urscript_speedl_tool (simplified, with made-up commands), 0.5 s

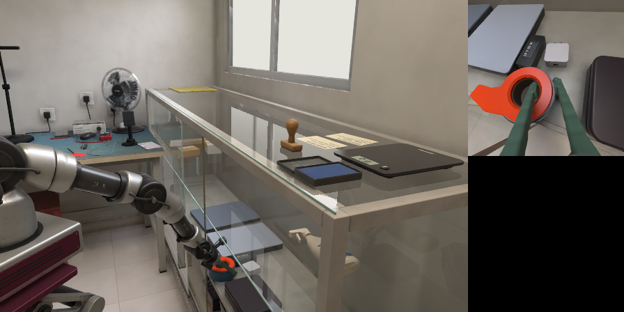R -17 869 1244, 44 74 50, 75 0 -66, 31. Camera 902, 0 29 96, 100 0 0

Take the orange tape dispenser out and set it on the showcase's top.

speedl(in_tool([0.029, 0.017, -0.039, -0.03, 0.03, 0.03]), a=5)
rq_move(199)
